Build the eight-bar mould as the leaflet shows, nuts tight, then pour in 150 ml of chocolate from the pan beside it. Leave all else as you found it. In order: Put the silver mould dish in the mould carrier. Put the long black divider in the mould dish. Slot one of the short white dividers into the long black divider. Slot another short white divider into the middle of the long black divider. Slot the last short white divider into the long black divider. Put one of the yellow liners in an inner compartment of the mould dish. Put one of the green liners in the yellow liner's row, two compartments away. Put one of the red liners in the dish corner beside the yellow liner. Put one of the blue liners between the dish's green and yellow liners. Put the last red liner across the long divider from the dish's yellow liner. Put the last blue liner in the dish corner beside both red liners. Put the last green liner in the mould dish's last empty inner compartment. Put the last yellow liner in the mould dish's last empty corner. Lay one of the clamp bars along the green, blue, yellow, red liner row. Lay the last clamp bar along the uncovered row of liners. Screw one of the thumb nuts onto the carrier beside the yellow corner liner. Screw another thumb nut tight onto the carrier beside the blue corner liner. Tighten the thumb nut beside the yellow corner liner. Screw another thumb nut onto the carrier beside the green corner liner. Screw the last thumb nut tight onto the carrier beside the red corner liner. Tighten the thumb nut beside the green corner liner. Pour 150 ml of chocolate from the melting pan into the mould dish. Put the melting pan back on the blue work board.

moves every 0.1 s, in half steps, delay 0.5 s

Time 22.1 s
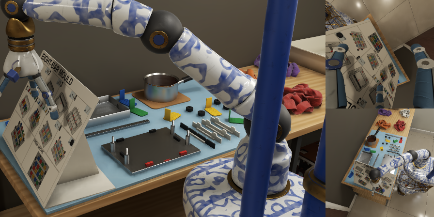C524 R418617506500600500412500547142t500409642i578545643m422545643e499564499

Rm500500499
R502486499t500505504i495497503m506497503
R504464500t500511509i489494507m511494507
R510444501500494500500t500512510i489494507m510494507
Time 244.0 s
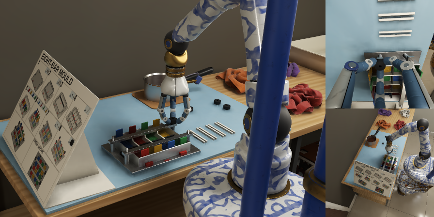C524 R511655577500600500486500401020t500483646i516508646m484511646e552539530

R498498501501616502500
R498496501501618502500
R498496501501618502500
R499498503501618502500
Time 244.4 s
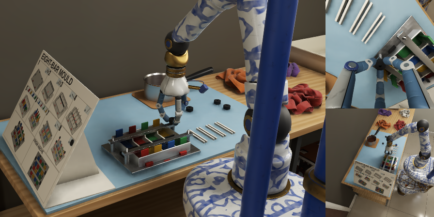C524 R511655577500600500415500448020t500483646i516508646m484510646e549539528

R499498503501618502500
R499496503500618500500
R499496503500618500500
R499498503503616501500
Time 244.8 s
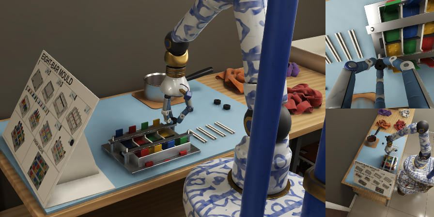C524 R511655577501600500405501533020t500483647i516508646m484510646e547539526

R501498502503616501500i485496493
R501496502501618502500
R501496502500618500500
R503498501500618500500
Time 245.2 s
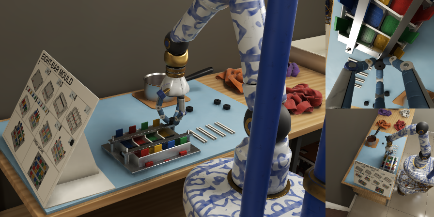C524 R511655577501600499466501594020t500483647i516508646m484509646e544539525

R503498501503616501500
R503496501503618501500
R502496499500618500500
R502498499500616500500
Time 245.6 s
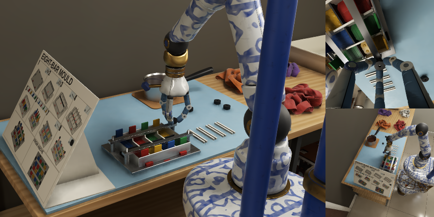C524 R510655577500600500552500585020t500483647i515508646m483509646e541539523

R502498499500616500500
R501496497500614500500
R501496497500596500500
R499496498500568500500
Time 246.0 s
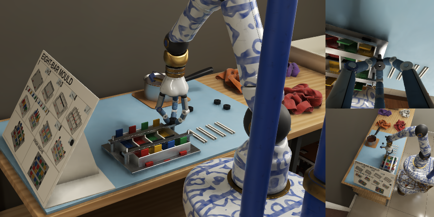C524 R511655577500600500599500513020t500483647i515509646m483509646e538540521

R499496498500538500500
hold
R499496498500502500500
hold
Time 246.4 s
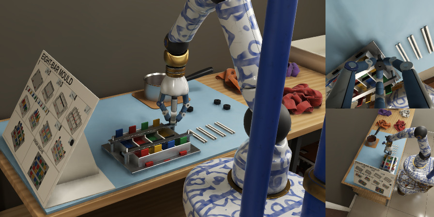C524 R511655577500600500575500433020t500483647i515509646m483509646e534541519

hold
Rt500508497i489496495m510493495
Rt500503499i496499499m503498499
Rt500499500i501500500m499500500
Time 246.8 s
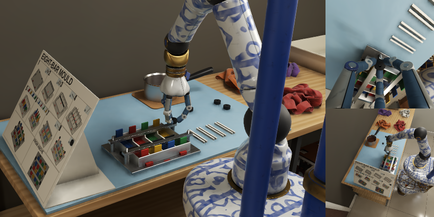C524 R511655577500600500556500417020t500483647i515509646m483509646e533541518

R499496498t500499500i501501500m499501500
Rt500498499i501501499m498501499
Rt500498499i501501499
R499498498t500494499i504503499m495503500
R500494500t500489500i510507499m491505500
R502478503t500485500i513508500m487508500
R505464509500494500500m490506500
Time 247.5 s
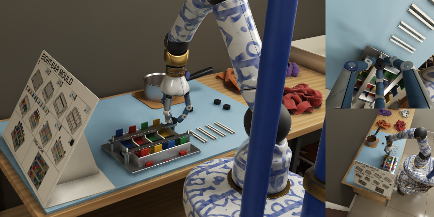C524 R511655577500600500556500417024t500481647i518510647m482510647e533541518

R508468523500472500500
R512480542499450498500
R516488557499428498500
R519494567500416500500
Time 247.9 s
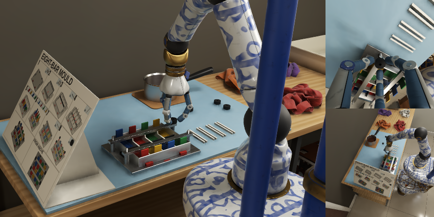C524 R511654577500600500556500417039t500472646i523514646m476514646e535540517

R522498572500410500500
R520500573500408500500
R520502573500410500500
R522506572500410500500
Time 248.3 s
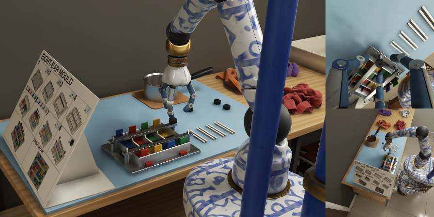C524 R513648584501600500576499436057t500464646i531518646m468518646e536541521

R522508572502408499500
R522510572503408501500
R521512571500408500500
R520516569500412500500
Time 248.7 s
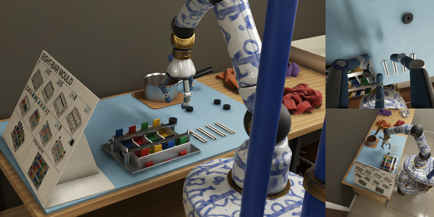C524 R517647599501600499600499498057t500463646i532518646m468519646e536545533

R517520559500424500500
R513522543500442500500
R507526526501468502500
R504528511503488501500
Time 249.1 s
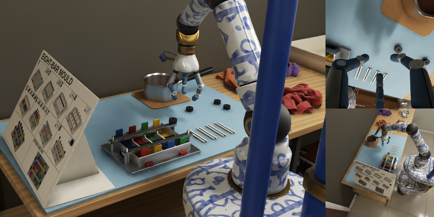C524 R522649615501600500578500563058t500463646i532518646m468519646e539552546

R501516502
R499506498
R500500500
hold
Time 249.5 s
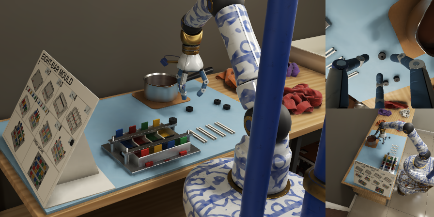C524 R525654627501600499537501593058t500463646i532518646m468519646e541558555

hold
R502514499t500502500i498499500m502499500
R506530499t500504500i496498500m504498500
R506536499
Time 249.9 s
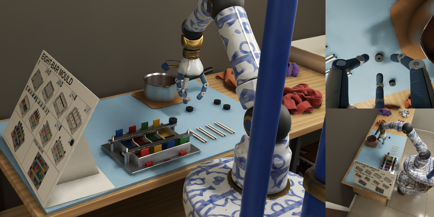C524 R525657628501600500535500594058t500463646i532518646m468519646e541559556

R505532497t500504500i496498500m504498500
R503526498t500504500i496497500m504498500
R502520499t500504500i496497500m504498500
R500512500t500504500i496497500m504498500
R500508500t500504500i496498500m504498500
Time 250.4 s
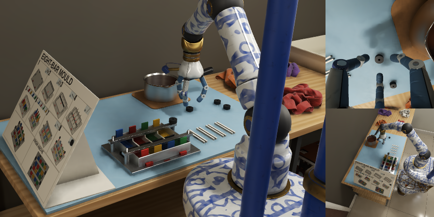C524 R526661628501600500535500594053t500466646i529517646m470517646e541561557

Rt500504500i496498500m503498500
Rt500504500i496498500m503498500
Rt500504500i496498500m503498500
Rt500504500i496498500m504498500
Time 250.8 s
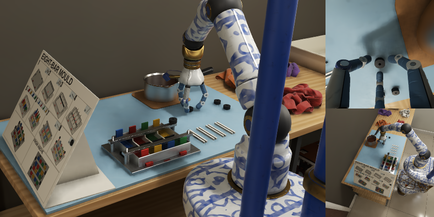C524 R527667627501600500535500594043t500471646i525514646m474515646e541562558

Rt500504500i496498500m504498500
Rt500504500i496498500m504498500
Rt500504500i496498500m504498500
R500496500t500504500i496497500m504498500
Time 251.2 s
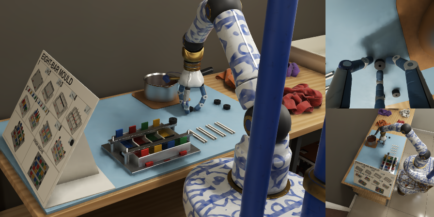C524 R527668627501600500535499594033t500476646i521512646m478513646e541562559

R499480498t500501499i497498498m502498499
R497462495500498500500t500505497i492495495m507495496
R488456484500480500500t500509495i487492492m512492493
R480460472499456498500t500511495m513493493
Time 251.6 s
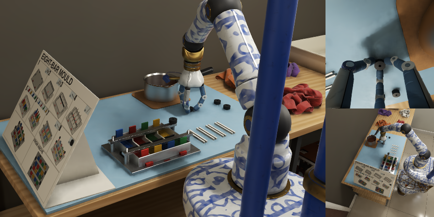C524 R527668627501600500535499594024t500480646i517510647m482511646e541562559

R470464459499432498500t500510496
R462468448497414499500
R456472442497406499500
R455474440497404499500i487494494
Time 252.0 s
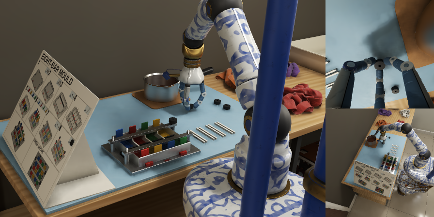C524 R526662626500600500532499595022t500481646i515509646m483509646e541559555

R455476440497404499500
R455480440498404501500
R455482440498404501500
R456482438499404498500
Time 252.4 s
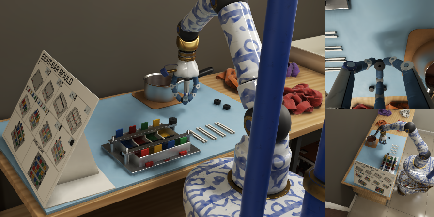C524 R519655616501600500478500597021t500482646i515508646m484510646e543552548

R457484439499404498500
R456486438497402499500
R454488439497404499500
R454488439499404498500
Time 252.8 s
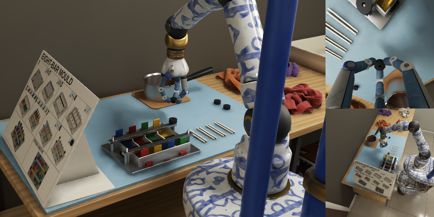C524 R509650603500600501418500557021t500482646i515509646m484510646e546546541

R454488439499404498500
R456490438497404499500
R456492438497406499500
R454492439498406501500
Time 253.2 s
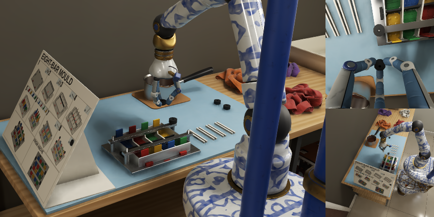C524 R499646590500600500401500487021t500482646i515509646m484510646e546543536

R454494439500404500500
R454496439499404498500
R454498439499404498500
R454500439497404499500
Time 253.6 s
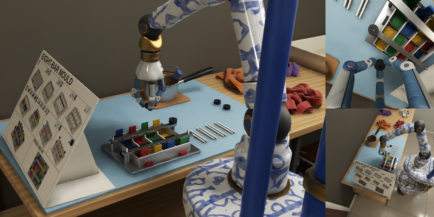C524 R489644576501600500435501424021t500482646i515509646m484510646e546542533

R455504436497404499500
R457510439498408501500
R463518450498426501500
R471524461500446500500
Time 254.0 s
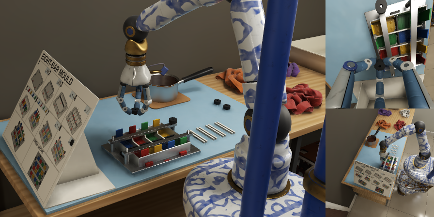C524 R479643562501600501503501400021t500482646i515509646m484510646e544542532

R482530476500470500500
R494530490
R499518498
R500506500
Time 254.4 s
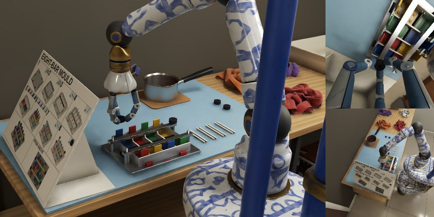C524 R469645549501600500567500426021t500482646i515509646m484510646e540545536

hold
hold
hold
hold
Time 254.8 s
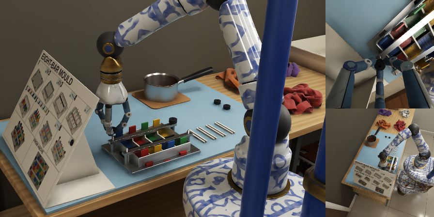C524 R466651545501600500580499440021t500482646i515509646m484510646e536548538

R502502508
R504504511
R504504507
R502506499
R500506496
R498506497
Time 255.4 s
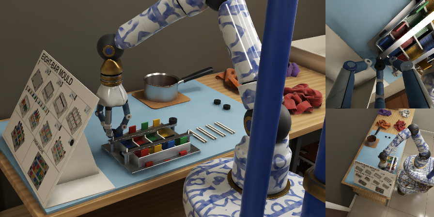C524 R466651545501600500580499440021t500482646i515509646m484510646e536548538

R497504499
R497502504500504500500
R498500501501528502500
R498500497501542502500
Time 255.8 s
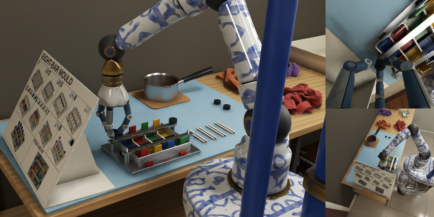C524 R467652546501600500580499440021t500482646i515509646m484510646e536548539

R498500497500508500500
R498500497500470500500
R502500495500494500500
R504500495500528500500
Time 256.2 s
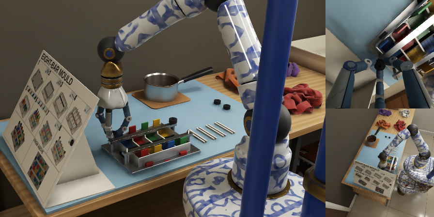C524 R466653546501600500577499436021t500482646i515509646m483510646e535548538

R503500496498504501500
R503500498498470501500
R504500500500494500500
R504500500500528500500
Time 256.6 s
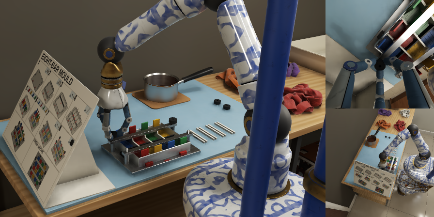C524 R466653545501600500575500434021t500482646i515509646m484510646e535548538

R503500501500504500500i487496494
R502500503499470498500
R500500504499494498500
R499500503500528500500
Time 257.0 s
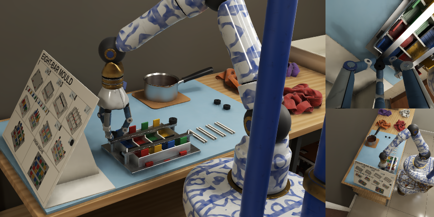C524 R467653545500600500575500434021t500481646i515508646m484509646e536548538

R498500501500504500500
R496500500500466500500
R497502499500468500500t500506497i493496496m509495496
R501502497t500507497i491495496m510494495
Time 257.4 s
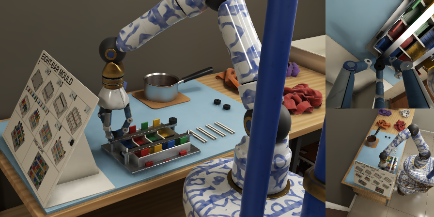C524 R467654546500600500575500434021t500481646i515509646m483509646e536548538

R503502498500498500500i490494495m511494495
R502502499t500506497i492496496m509495496
R500502500
hold
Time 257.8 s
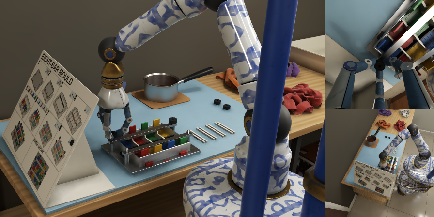C524 R466654546500600500578500438021t500482646i515510646m483510646e536549539

hold
hold
R500502500500506500500
R500506500500514500500
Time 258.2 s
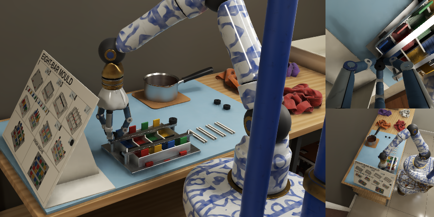C524 R466654546500600500580500440021t500481646i515509646m483510646e536549539

R502506499500526500500
R502506499500542500500
R502506499500564500500t500508497i489496495m510493495
R502506499500584500500t500509497i487496495m511493495
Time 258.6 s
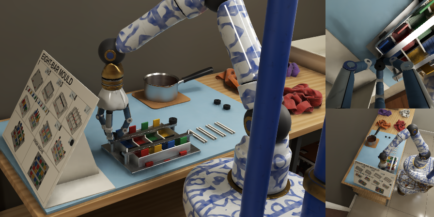C524 R466655546500600500578500438021t500481646i515509646m483510646e535549539

R503504496500602500500t500510496m511492494
R503504496500612500500
R501504497500618500500
R500504496500618500500
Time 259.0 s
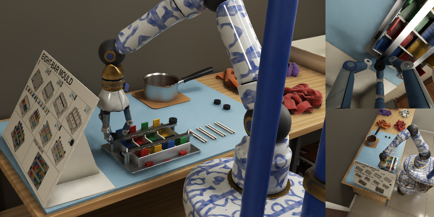C524 R466655546500600500555500417021t500482645i516508646m484510645e534548537

R500504496500616500500
R500504496501616502500
R500504496501618502500
R498504497500618500500
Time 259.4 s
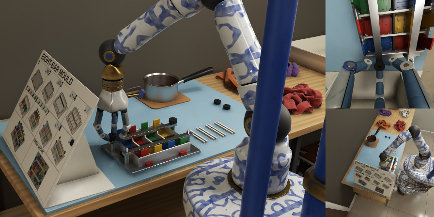C524 R467655545500600500477500403020t500482646i515508646m483509645e532546531

R498504497498618501500
R498504497498618501500
R498504497500618500500
R496504497500616500500
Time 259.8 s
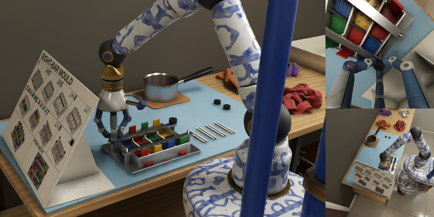C524 R467655545500600501410500456020t500482646i514508646m483509645e530545525

R497504499501618502500
R497504499501618502500
R497504499500616500500
R498504501498616501500
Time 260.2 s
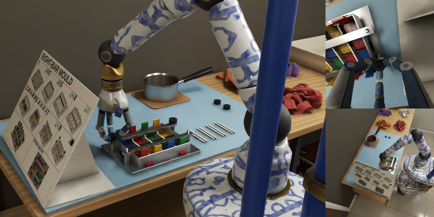C524 R466655545501600500409501542020t500482646i514509646m482509646e527544521

R500502500501618502500
R500502500501618502500
R500504500500618500500m514492493
R502504499500618500500
